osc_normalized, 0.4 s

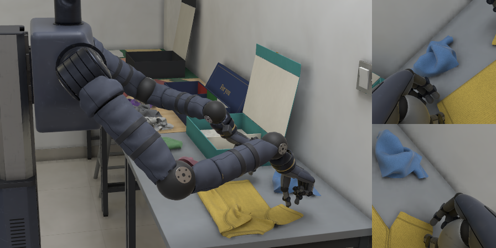R 653 -204 846, 0 0 -100, 95 31 0, 7, tips 16 31 124, 16 63 125, 6 43 74, -10 40 66, -21 39 59. L 594 39 847, 0 0 -100, -99 10 0, 24, tips 15 -27 125, 21 -66 125, 4 -66 125, -13 -67 121, -28 -69 110. Base. Camera -38 -1567 1556, 25 92 -31, 97 -25 2

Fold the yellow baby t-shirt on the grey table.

[0.002, -0.001, -0.013, 0.000, 0.000, 0.000, 0.72, 0.000, 0.000, 0.000, 0.000, 0.000, 0.000, 0.000, 0.000, 0.000, 0.000, 0.000, 0.000, 0.000, 0.000, 0.000, 0.000, 0.000, -0.007, 0.000, 0.000, 0.000, 0.50, 0.000, 0.000, 0.000, 0.000, 0.000, 0.000, 0.000, 0.000, 0.000, 0.000, 0.000, 0.000, 0.000, 0.000, 0.000, 0.000, 0.000, 0.000]
